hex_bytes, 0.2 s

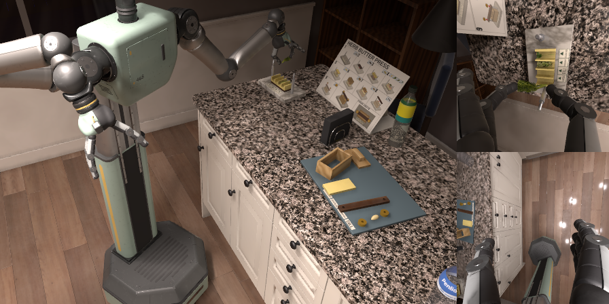R -281 736 879, 39 90 -18, -83 26 -49, 126, tips 0 -75 145, 23 74 147, 0 74 147, -23 74 147. L 292 1002 1964, 27 95 13, -87 30 -39, 46, tips 0 31 145, 23 -95 135, 0 -32 146, -23 -95 135. Base. Camera 1187, 1 63 77, 100 -1 0

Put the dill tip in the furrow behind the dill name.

80080080080080080000080080080080080080080080080080080080072A8699E26678D86A0C0D800800800800800800800800800800800800800800800
